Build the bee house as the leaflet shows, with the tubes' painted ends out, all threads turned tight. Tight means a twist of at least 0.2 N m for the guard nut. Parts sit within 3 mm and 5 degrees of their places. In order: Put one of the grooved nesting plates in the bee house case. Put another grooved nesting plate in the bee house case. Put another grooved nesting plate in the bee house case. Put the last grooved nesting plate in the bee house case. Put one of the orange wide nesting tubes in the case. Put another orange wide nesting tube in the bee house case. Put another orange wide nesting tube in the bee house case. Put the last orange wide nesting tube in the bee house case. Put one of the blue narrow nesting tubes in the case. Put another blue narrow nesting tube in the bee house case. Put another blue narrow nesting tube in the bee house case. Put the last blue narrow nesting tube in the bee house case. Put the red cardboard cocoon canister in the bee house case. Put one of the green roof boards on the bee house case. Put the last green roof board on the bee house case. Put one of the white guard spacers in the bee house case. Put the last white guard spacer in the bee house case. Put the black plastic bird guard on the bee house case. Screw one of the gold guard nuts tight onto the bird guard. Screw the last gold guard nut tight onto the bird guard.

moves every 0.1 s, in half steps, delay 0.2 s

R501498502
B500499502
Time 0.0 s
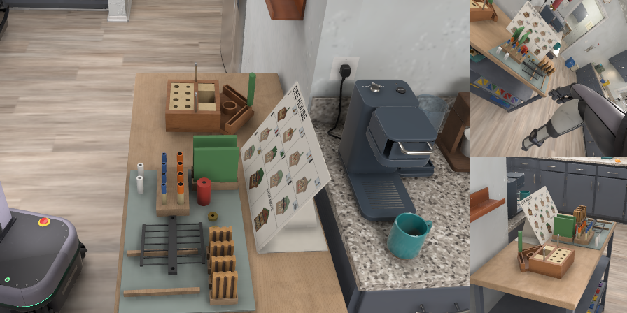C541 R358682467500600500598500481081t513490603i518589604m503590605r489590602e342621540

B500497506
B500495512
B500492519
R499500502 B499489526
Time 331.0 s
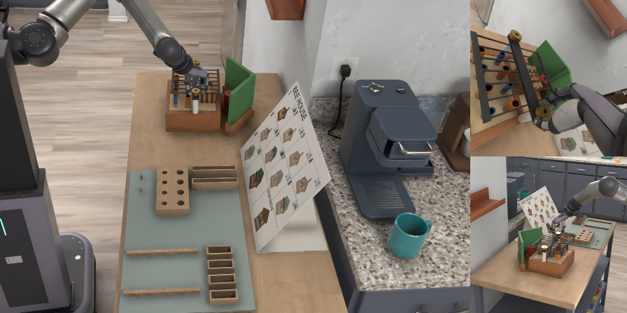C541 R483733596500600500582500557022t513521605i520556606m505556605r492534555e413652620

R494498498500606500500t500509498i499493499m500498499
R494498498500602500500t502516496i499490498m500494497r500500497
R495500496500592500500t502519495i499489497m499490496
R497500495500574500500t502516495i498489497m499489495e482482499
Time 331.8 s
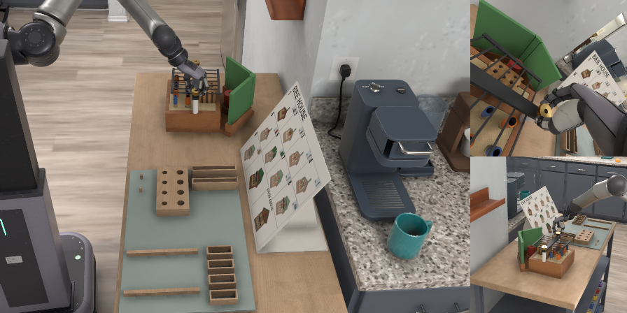C541 R482733597499600501597501476019t513524604i521555606m505556605r492534552e402648625

R495498494500522500500
R495498494500522500500r500500498
R495498494500522500500
R497498495500524500500
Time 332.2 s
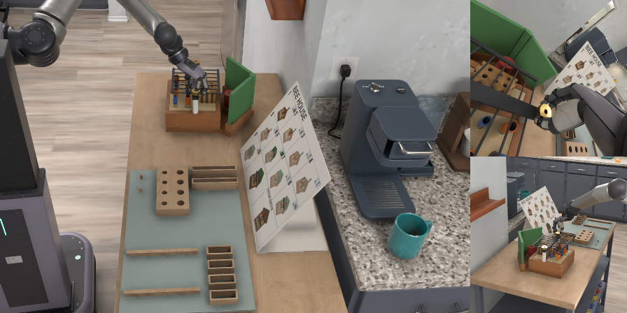C541 R483733597500600500592500461019t513523604i520554606m505556605r492534550e399653629

R495498494500524500500r500501499
R495498494500524500500
R495498494500526500500
R495498494500552500500
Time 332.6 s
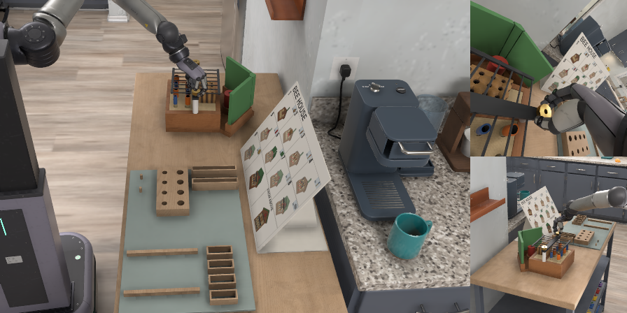C541 R483733597500600500586500449019t513523604i520554606m505556605r492535548e397660633

R495498494500584500500t501516495r500501499
R495498494498612499500
R495498494498626499500e550600492
R495498494498630499500
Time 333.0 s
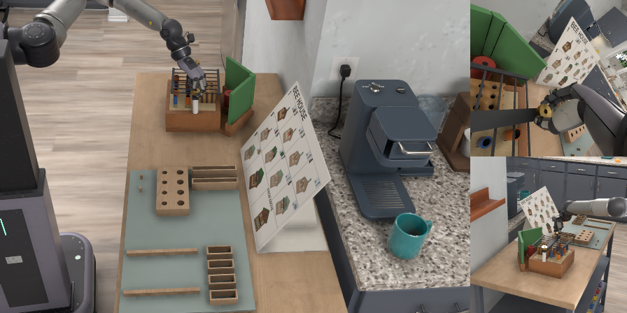C541 R483733597500600501569501428019t513523604i520554606m505556605r492535547e396671637

R495498494498630499500
R495498496499612502500
R495498496499582502500t501515496i499491498m500492497e569512458
R495498496500528500500t500507499i499496499m500496499
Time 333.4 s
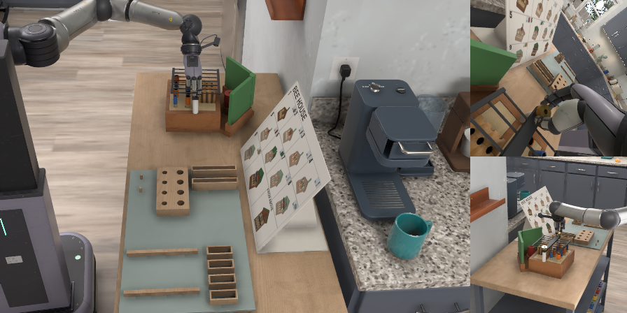C541 R483733597501600500501500400019t513523604i520554606m505555605r492536547e406685635

R494498498500470500500t500501500i500501500m500501500
R494498498502420501500t500499500i500503500m500502500
R496500499502386501500t500498500i500504500m500504500e423484542
R496500499502368501500t499497500i500504500m500505500
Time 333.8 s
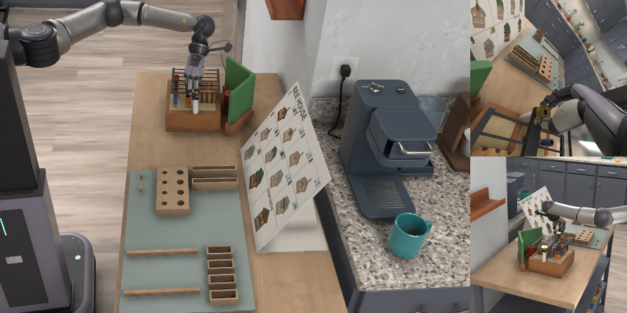C541 R483733596500600499473500404021t513521605i520554606m505555605r492536547e412686631

R496498499501360498500t499495499i499508499m500505500r500499503e430436525
R497496497499370498500t499496499i500506499m500504500r500498505
R497496495499386498500t499498500i500503500r500498506
R499496496499400498500r500499505e514362452
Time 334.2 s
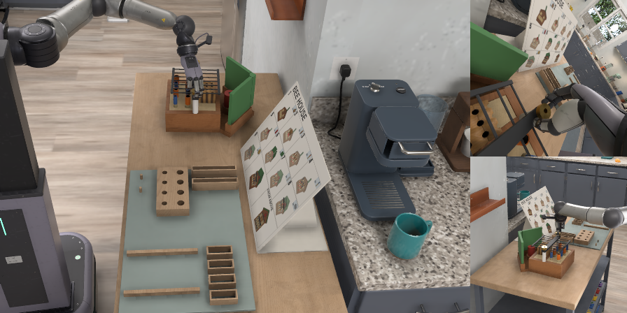C541 R482733597499600502543502410029t513518605i520560606m505560605r492536547e399679638

R499498498499414498500r500500504
R497498495499426498500e545366405
R495500494498436499500e543402413
R495500494498440499500e531460453
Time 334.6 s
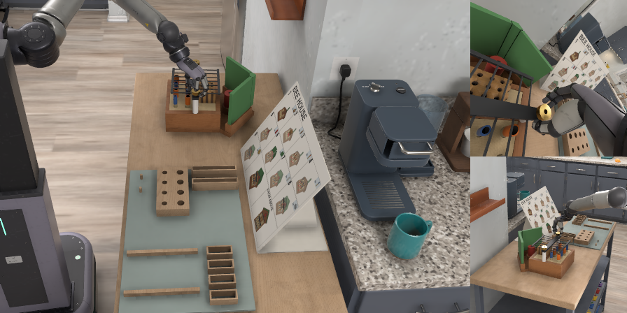C541 R483733597500600501591501459034t513516605i520563606m505562605r492534554e401650627

R495502494498438499500
R499500498500416500500
R499498498501392498500t500504500i500495500m500497500
R499496496501384498500t500506500i500493500m500495500
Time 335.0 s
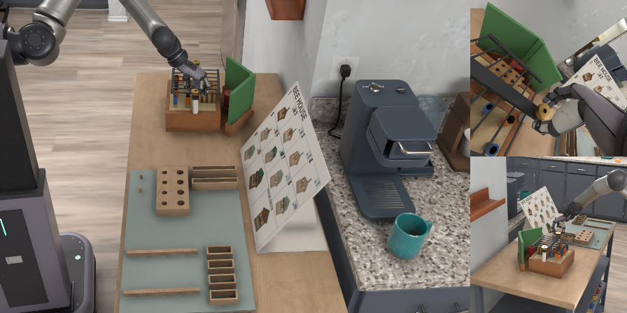C541 R482733596499600500600501494034t513516605i520563606m505562605r492534555e405646621

R499498496501396498500t500506500
R497498497501430498500t500506500i500493500m500495500
R496500499500464500500t500503500i500498500m500495500
Rt500500499m500495500
